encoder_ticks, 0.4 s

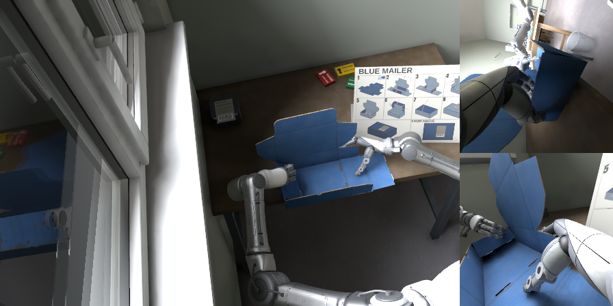R joints 37 26 -35 88 80 -34 22, 697 19 835, -15 85 -51, 93 29 22, 104, tips 9 -9 133, 25 116 134, 6 113 136, -12 113 131. L joints 39 46 -19 81 103 -69 -105, 732 263 861, 59 -35 -73, 34 92 -17, 38, tips 14 -23 135, 24 -82 135, 7 -71 136, -11 -71 132. Torso joints 665. Base. Camera -125 539 2373, 56 -7 -82, -34 -93 -15
2469,2346,1645,3046,2960,1659,2299,104,9,-9,133,25,116,134,6,113,136,-12,113,131,2492,2566,1831,2970,3224,1263,849,38,14,-23,135,24,-82,135,7,-71,136,-11,-71,132,665,0,0,2048

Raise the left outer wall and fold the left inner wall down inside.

2457,2334,1651,3027,2996,1682,2210,102,9,-7,133,25,113,134,6,113,136,-12,113,131,2459,2580,1796,3057,3104,1358,933,25,15,-32,133,25,-78,135,7,-70,135,-11,-72,131,664,0,0,2048
